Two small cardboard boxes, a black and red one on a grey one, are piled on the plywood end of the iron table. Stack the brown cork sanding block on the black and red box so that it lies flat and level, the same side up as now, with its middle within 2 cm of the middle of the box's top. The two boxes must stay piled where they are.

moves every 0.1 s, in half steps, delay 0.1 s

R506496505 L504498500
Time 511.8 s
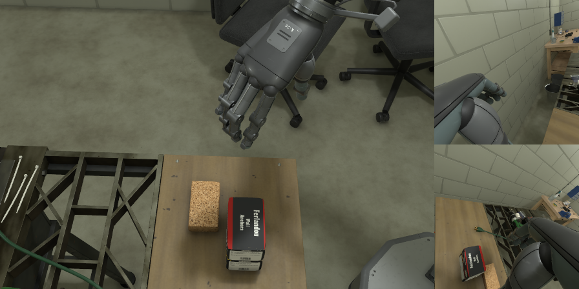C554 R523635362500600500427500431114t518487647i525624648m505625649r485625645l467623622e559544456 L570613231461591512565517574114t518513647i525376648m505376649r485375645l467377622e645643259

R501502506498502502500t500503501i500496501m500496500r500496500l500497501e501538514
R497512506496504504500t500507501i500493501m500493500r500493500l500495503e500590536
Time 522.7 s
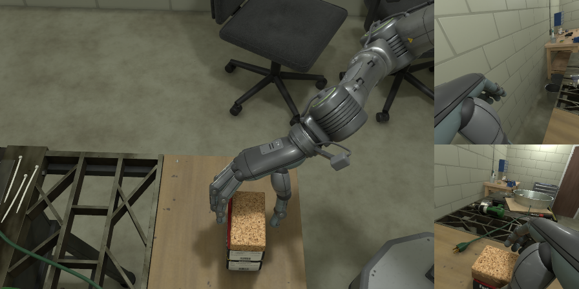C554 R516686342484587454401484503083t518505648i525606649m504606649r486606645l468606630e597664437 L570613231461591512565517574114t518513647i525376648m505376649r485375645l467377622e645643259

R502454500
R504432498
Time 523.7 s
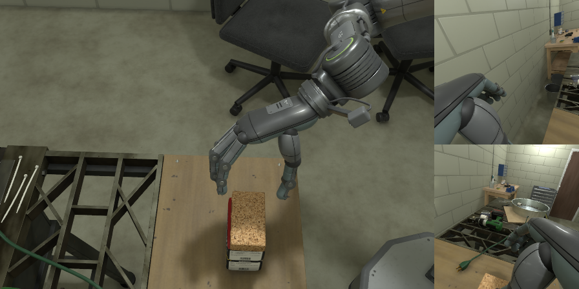C554 R516658342484587454401484504083t518505648i525606649m504606649r486606645l467609629e577648443 L570613231461591512565517574114t518513647i525376648m505376649r485375645l467377622e645643259

hold
R504498500
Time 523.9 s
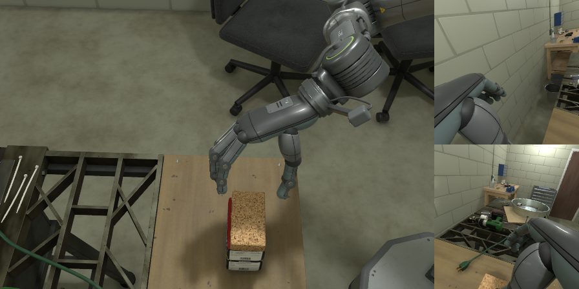C554 R516658342484587454401484504083t518505648i525606649m504606649r486606645l467609629e576647443 L570613231461591512565517574114t518513647i525376648m505376649r485375645l467377622e645643259

hold
hold
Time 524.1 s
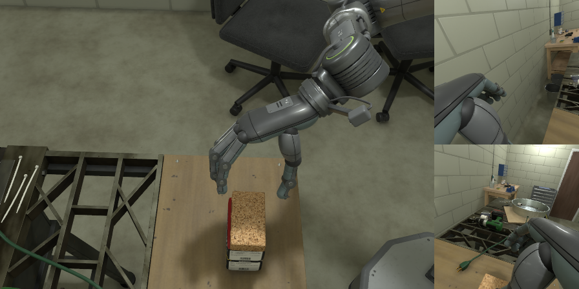C554 R516658342484587454401484503083t518505648i525606649m504606649r486606645l467609629e576647443 L570613231461591512565517574114t518513647i525376648m505376649r485375645l467377622e645643259

hold
hold
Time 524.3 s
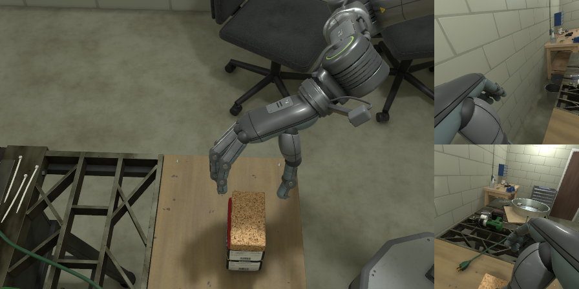C554 R516658342484587454401484503083t518505648i525606649m504606649r486606645l467609629e576647443 L570613231461591512565517574114t518513647i525376648m505376649r485375645l467377622e645643259

hold
hold
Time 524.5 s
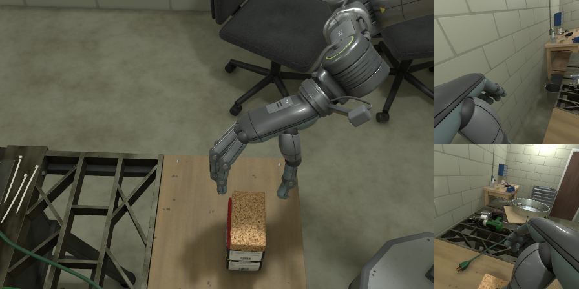C554 R516658342484587454401484503083t518505648i525606649m504606649r486606645l467609629e576647443 L570613231461591512565517574114t518513647i525376648m505376649r485375645l467377622e645643259

done
